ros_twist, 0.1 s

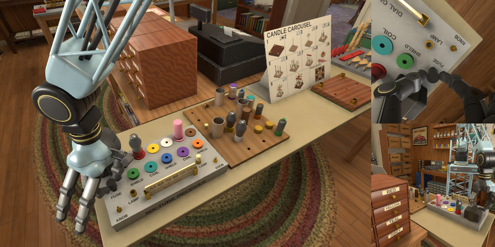R 744 128 85, 0 3 -100, -16 99 3, 22, tips 0 -24 176, 30 124 157, 0 21 178, -30 124 157. Camera 398 239 560, 44 -59 -68, -82 -58 -3

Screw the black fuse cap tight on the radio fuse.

twist: {linear: {x: -0.001, y: 0.002, z: -0.007}, angular: {x: -0.03, y: 0.07, z: -1.73}}
gripper: {position: 0.004}
thumb: {thumb_x: 0.000, thumb_y: 0.050, thumb_z: -0.029}
index: {index_x: 0.000, index_y: -0.029, index_z: 0.021}
middle: {middle_x: 0.000, middle_y: -0.081, middle_z: -0.039}
ring: {ring_x: 0.000, ring_y: -0.023, ring_z: 0.014}
